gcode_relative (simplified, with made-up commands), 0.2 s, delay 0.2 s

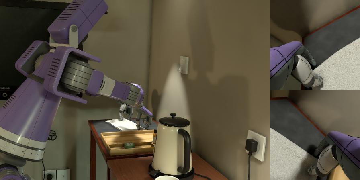R 612 127 18, -9 0 -100, 99 -9 -9, 20, tips 15 22 125, 15 71 125, 7 44 74, -10 40 66. L 628 337 19, -9 1 -100, -99 8 9, 20, tips 15 -22 124, 15 -71 125, 7 -44 74, -10 -40 66. Base. Camera -378 -1184 531, 57 80 -18, 82 -57 4

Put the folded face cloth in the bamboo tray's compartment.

T1 G91 G1 X-0.4 Y-0.4 Z-0.4 A0.0 B0.0 C0.0 S19.5
T1 M100 (thumb) -0.2 2.2 -0.1
T1 M100 (index) 0.1 -1.0 -0.6
T2 G91 G1 X0.4 Y0.0 Z-1.3 A0.0 B0.0 C0.0 S20.1
T2 M100 (thumb) -0.1 -1.7 -0.1
T2 M100 (index) 0.0 0.9 0.0
